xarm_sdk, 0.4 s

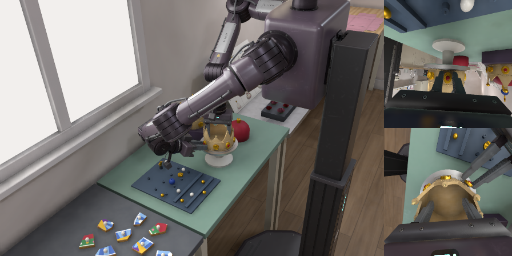R 351 8 119, 0 -1 -100, 93 38 -1, 70. L 386 80 105, -37 -84 -41, 92 -40 0, 21. Base. Camera -296 1084 966, 49 -68 -54, -83 -56 -5
right.set_servo_cartesian([351.3, 7.6, 119.3, -179.7, 0.4, 112.1])
right.set_gripper_position(544)
left.set_servo_cartesian([385.6, 80.1, 105.1, 179.4, 66.1, 65.8])
left.set_gripper_position(163)
base.move(0.0, 0.0, 0.0)

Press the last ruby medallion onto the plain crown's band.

right.set_servo_cartesian([351.0, 7.6, 119.5, -179.7, 0.4, 112.1])
left.set_servo_cartesian([381.6, 74.1, 105.2, 179.5, 65.9, 65.9])
left.set_gripper_position(149)
base.move(0.1, 0.0, 0.0)
